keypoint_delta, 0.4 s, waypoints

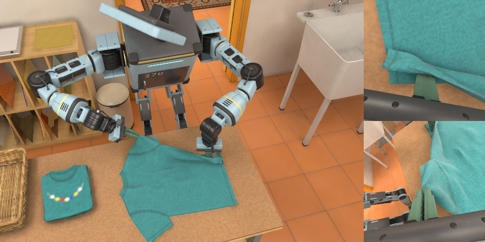R -213 1132 923, 73 66 15, 1 21 -98, 3. L 121 1232 872, 0 100 0, -100 0 5, 0. Base. Camera 2048, 0 75 67, 100 0 0

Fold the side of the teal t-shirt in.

R493503528499503496497502505 L500502500501500501501500501
